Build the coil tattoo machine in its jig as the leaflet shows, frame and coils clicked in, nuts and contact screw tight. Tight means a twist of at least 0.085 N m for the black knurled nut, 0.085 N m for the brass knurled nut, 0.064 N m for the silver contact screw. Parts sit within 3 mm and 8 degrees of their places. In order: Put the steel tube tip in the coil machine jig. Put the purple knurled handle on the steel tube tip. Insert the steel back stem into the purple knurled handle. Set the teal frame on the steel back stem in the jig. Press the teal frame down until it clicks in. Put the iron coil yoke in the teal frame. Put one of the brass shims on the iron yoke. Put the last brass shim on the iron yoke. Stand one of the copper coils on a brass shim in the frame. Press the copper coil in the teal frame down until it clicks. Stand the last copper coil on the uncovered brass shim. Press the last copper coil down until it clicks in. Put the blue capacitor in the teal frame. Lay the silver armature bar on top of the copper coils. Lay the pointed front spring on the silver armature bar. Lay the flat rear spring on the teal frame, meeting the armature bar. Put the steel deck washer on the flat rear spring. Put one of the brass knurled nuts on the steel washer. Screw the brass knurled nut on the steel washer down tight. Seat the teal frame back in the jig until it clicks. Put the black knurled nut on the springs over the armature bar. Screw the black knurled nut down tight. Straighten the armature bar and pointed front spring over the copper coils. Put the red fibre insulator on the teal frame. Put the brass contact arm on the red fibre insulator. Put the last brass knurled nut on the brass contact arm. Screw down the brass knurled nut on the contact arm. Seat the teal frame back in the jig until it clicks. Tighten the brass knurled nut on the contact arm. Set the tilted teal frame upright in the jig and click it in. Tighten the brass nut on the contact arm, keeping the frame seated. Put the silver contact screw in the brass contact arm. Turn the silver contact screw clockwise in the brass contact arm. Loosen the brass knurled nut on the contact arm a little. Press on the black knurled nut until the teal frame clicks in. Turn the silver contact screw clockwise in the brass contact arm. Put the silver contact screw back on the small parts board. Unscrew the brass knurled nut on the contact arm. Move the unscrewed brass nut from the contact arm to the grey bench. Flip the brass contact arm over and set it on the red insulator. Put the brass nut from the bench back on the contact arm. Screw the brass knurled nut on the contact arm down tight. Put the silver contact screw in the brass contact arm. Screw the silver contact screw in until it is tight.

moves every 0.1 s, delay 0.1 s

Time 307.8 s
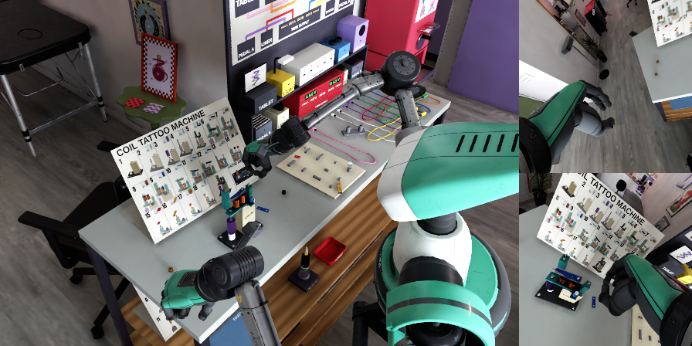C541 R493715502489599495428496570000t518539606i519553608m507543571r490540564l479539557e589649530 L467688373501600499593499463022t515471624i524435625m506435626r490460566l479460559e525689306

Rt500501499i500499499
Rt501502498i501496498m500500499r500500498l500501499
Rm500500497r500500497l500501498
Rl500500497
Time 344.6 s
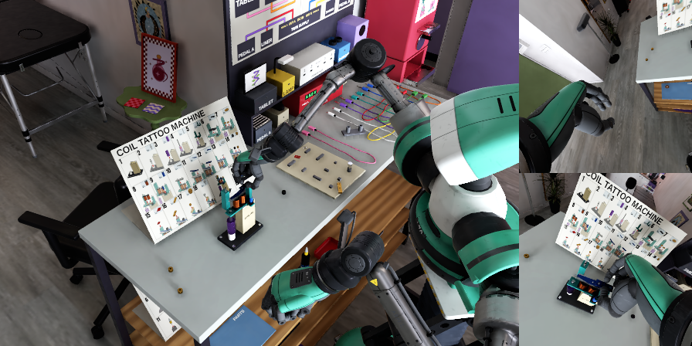C541 R487719495487598484425501567003t517533607i518557609m506544566r490542558l479541553e569647545 L513687373501600499600499490022t515471624i524435625m506435626r490460566l479460559e586690325

R501500500500501500500
R501500500500502500500
R500500500500502500500
R500500500500502500500
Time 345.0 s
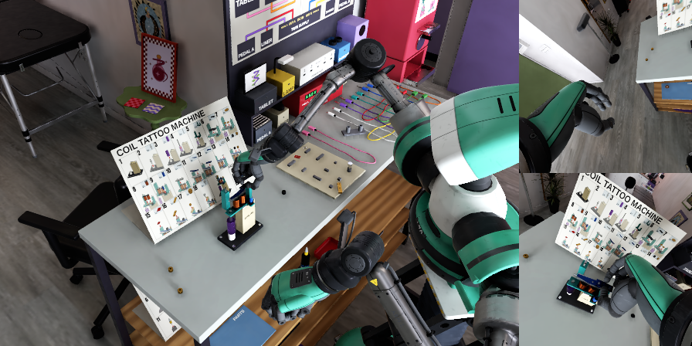C541 R487719495487598484426501567003t517533607i518557609m506544566r490542558l479541553e569647545 L513687373501600499600499490022t515471624i524435625m506435626r490460566l479460559e586690325

R500500500500502500500
R500500500500503500500
Re497503500
R500500500500502500500
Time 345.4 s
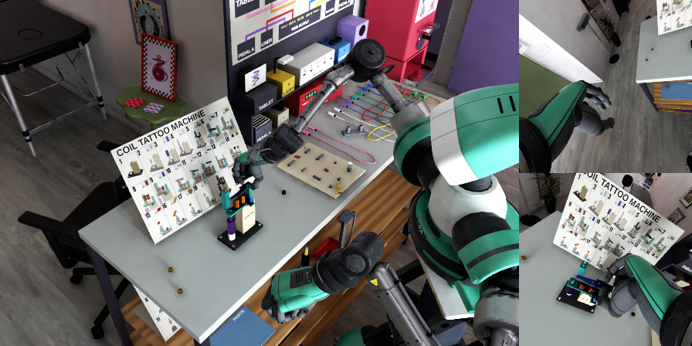C541 R487720495486598484428501570003t517533607i518557609m506544566r490542558l479541553e569647544 L513687373501600499600499490022t515471624i524435625m506435626r490460566l479460559e586690325

R500499501500502500500e497507503
R500499500500502500500e497506502
R500500500500502500500e497505501
R500499500500502500500e498501499
